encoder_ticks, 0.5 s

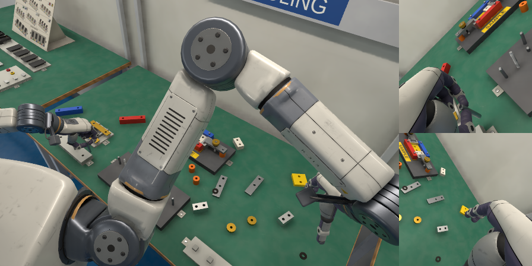R joints 143 19 76 109 -107 -93 -131, 193 -595 325, 0 0 -100, 100 0 0, 96, tips 15 -12 123, 23 106 124, 6 106 125, -10 40 66, -21 39 60. L joints 68 50 -80 126 49 -58 40, 475 82 103, 7 -6 -100, -75 65 -9, 0, tips 17 -36 106, 19 -54 108, 7 -44 63, -10 -43 55, -22 -42 51. Torso joints 665. Base. Camera -131 -368 832, 71 6 -70, 13 -99 4
3674,2267,2916,3291,832,993,560,96,15,-12,123,23,106,124,6,106,125,-10,40,66,-21,39,60,2818,2622,1138,3479,2602,1394,2500,0,17,-36,106,19,-54,108,7,-44,63,-10,-43,55,-22,-42,51,665,0,0,2048

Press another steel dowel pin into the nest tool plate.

3675,2268,2915,3290,831,992,561,96,15,-12,123,23,106,124,6,106,125,-10,40,67,-21,39,60,2772,2399,1108,3506,2436,1215,2681,0,19,-40,104,20,-50,106,7,-45,63,-10,-44,55,-21,-42,51,665,0,0,2048
